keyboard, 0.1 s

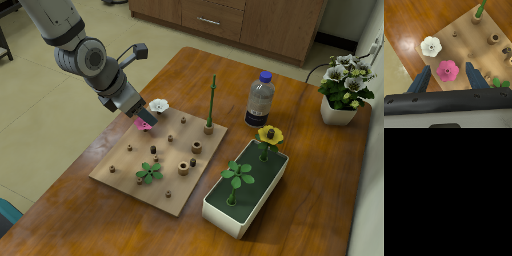R -89 552 584, 42 86 29, 56 0 -83, 66. Camera 631, 3 72 69, 100 -4 0

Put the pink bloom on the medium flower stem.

> f3
